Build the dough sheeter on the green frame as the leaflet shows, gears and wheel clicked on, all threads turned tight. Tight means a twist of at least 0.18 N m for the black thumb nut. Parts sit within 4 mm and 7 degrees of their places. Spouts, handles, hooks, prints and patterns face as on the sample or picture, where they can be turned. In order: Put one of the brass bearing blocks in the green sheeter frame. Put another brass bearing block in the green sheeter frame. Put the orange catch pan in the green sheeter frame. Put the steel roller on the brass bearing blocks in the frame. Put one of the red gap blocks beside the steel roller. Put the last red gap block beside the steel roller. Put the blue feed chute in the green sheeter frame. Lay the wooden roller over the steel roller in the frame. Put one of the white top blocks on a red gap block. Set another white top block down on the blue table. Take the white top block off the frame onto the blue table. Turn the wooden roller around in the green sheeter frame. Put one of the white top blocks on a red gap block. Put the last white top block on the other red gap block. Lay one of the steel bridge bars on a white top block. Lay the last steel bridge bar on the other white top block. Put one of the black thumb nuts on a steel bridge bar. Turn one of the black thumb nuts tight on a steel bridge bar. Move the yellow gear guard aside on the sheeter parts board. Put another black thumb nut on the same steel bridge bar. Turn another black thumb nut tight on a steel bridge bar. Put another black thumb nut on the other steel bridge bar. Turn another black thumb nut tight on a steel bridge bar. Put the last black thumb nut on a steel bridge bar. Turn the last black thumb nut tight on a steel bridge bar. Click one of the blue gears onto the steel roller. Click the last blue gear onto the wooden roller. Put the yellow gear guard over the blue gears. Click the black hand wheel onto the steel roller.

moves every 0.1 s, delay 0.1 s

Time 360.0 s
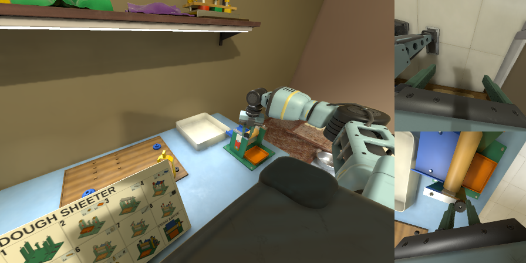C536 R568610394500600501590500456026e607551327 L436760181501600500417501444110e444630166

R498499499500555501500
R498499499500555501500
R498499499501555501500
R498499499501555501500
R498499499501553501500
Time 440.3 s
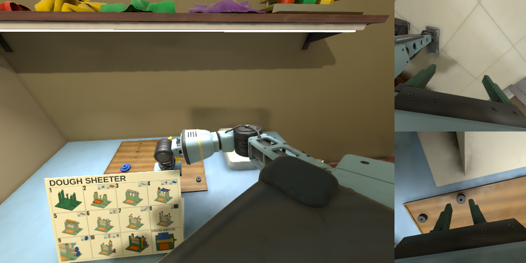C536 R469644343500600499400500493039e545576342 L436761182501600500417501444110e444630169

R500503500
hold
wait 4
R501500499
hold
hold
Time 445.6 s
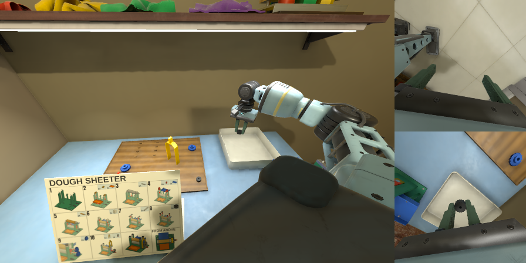C536 R558600391499600500418499558025e604553330 L436761182501600500417501444110e444630168

R526487515500506499500
R516492510500504499500
R508496505
hold
hold
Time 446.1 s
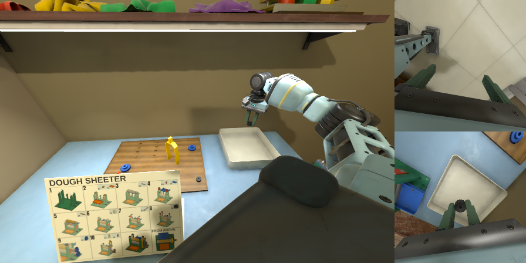C536 R570594398500600500424500565025e604551330 L436761182501600500417501444110e444630168

hold
B499500496
B499502487
B498505473
B496507459
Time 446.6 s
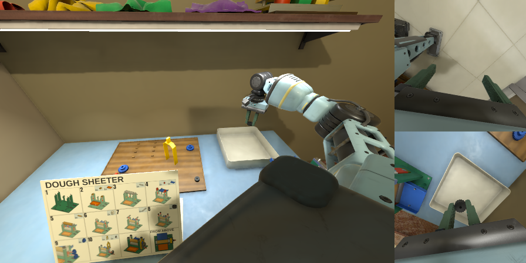C536 R570594398500600500424500565025e603551331 L436761181501600500417501444110e444630168

B495509446
B495511437
B495512431
B495512429
B494512429
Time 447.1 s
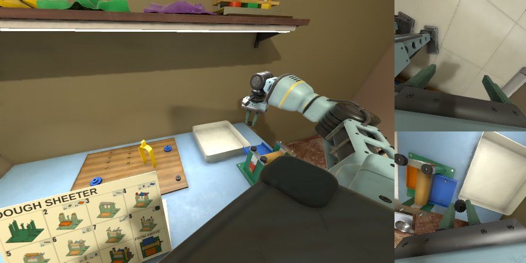C536 R570594398500600500424500565025e601551333 L436761182501600500417501444110e446630167

B494512432
B495511438
B496509446
R499500501500500500500 B497507457
B498505471
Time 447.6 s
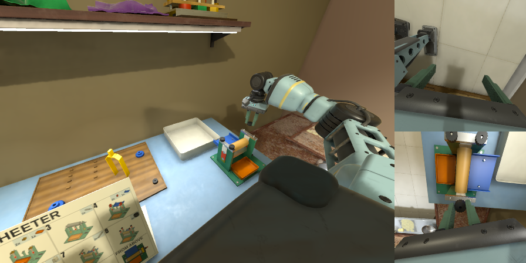C536 R570594398500600500424500565025e602551332 L436761182501600500417501444110e445630168

B499502486
hold
hold
hold
hold
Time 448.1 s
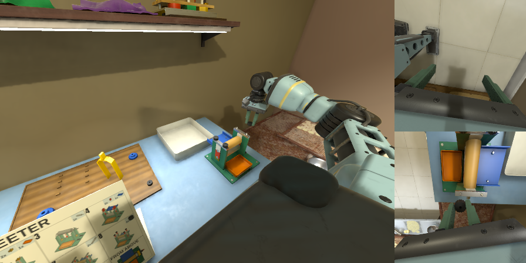C536 R570594398500600500424500565025e604551330 L436761181501600500417501444110e444630168

hold
hold
hold
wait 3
R499507500
R498514500
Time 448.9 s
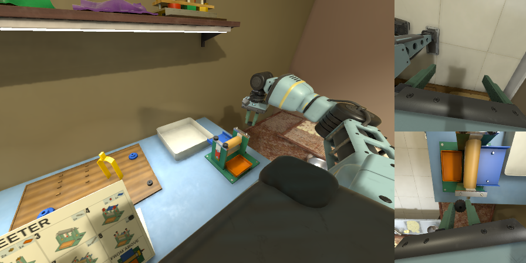C536 R570594398500600500424500565025e604551330 L436761182501600500417501444110e444630168

R498518500
R499519500
R500515500
R500510500
R500505499
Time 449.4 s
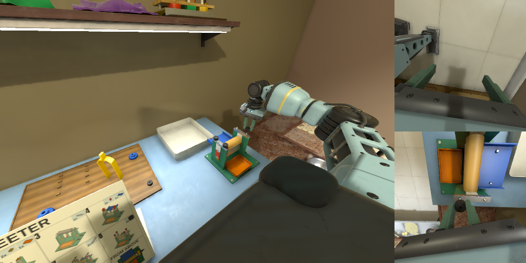C536 R570603398500600500424500565025e604553330 L436761182501600500417501444110e444630168

R500503499
R500502500
hold
hold
hold
R500500500
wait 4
R499500501
hold
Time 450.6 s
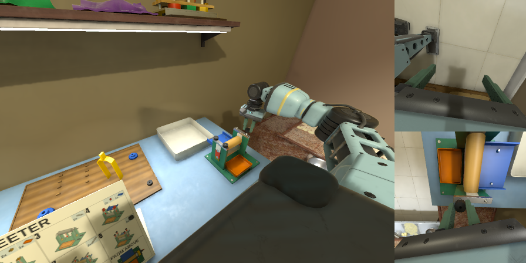C536 R569604398500600500424500565025e604554330 L436761182501600500417501444110e444630168

hold
hold
R500501499
R500503499500499501500
R500504499
R500505500
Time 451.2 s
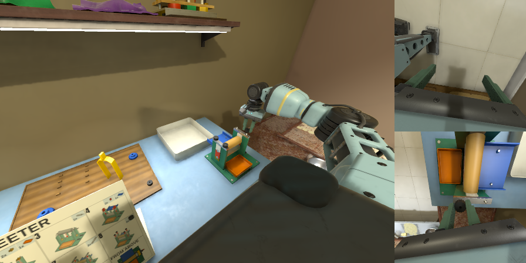C536 R569605398500600500424500565025e604554330 L436761182501600500417501444110e444630168

R500506500
R500506500
R500506500
R500506499
R500508499
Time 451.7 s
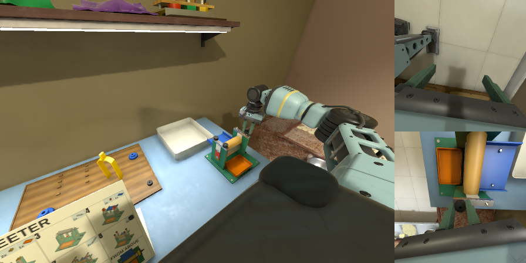C536 R569608398499600500423499564025e604555330 L436761182501600500417501444110e444630169

R500500500
hold
hold
hold
hold
